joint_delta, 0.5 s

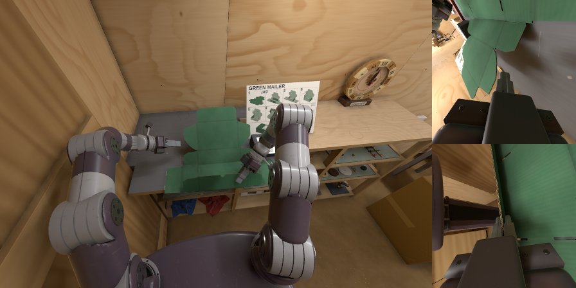R joints 20 51 6 99 -149 -68 62, 376 -190 940, -37 64 -68, 85 -7 -52, 7. L joints 7 41 29 70 -103 -60 -82, 589 68 1006, 28 -81 -52, 47 59 -66, 0. Torso joints 739. Base. Camera 21 -15 1613, 65 -13 -75, -19 -98 0

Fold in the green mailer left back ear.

R530374558638616661266493 L485581419488372528911500 B500500500
